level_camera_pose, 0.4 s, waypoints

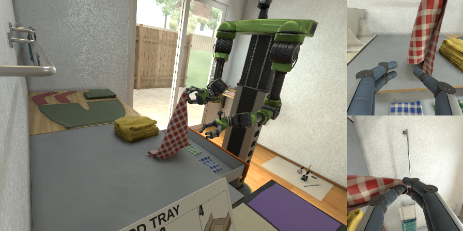R 92 215 869, -80 -18 -58, 14 -98 10, 0, tips 0 -4 146, 12 3 148, -12 2 147. L 219 414 867, -80 34 -50, -51 7 86, 32, tips 0 25 145, 12 -24 147, -12 -25 146. Base. Camera 1382, 4 36 93, 99 -12 0
R523554467420482442514402510000t500500500i500500500m500500500 L555604467420534450449507586032t500500500i500500500m500500500 B500500500

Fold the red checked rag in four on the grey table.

Rt500532477i500472483m500475485 L555604467421534450449507586032
